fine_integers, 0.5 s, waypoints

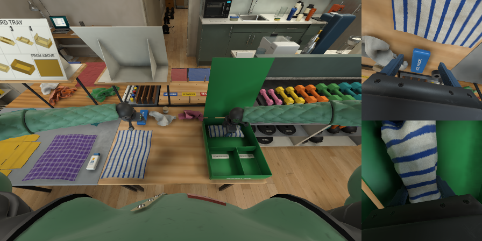R 612 -321 32, 14 0 -99, -99 0 -14, 68. L 649 303 94, 37 0 -93, 0 100 1, 90. Base. Head 0 52. Camera 138 0 763, 61 0 -79, 0 -100 0
61190,-32132,3229,-21530,21453,-1481,6835,64855,30318,9419,72,27587,77,8990,0,0,0,17,9063

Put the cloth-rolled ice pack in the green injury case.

61219,-32138,3039,-21528,21449,-1486,8535,64857,30309,9418,69,27586,61,8990,4,2,4,1,9045
